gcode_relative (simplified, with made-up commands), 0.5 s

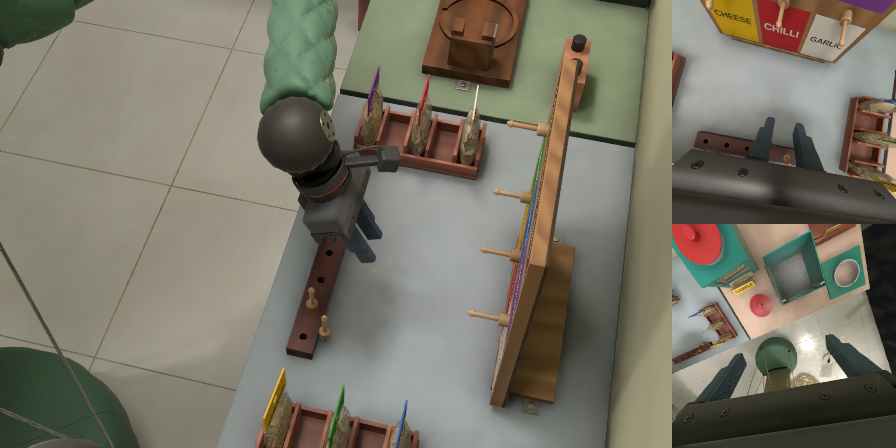R 694 -257 1227, 0 0 -100, 0 -100 0, 110. L 629 312 906, 42 8 -90, 19 -98 0, 27. Base. Camera 901 -350 1950, -25 52 -81, 90 43 -1

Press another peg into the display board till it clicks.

T1 G91 G1 X0.0 Y-0.5 Z-0.1
T2 G91 G1 X-49.0 Y-40.4 Z-47.7 A-4.1 B20.1 C-0.5 S26.9
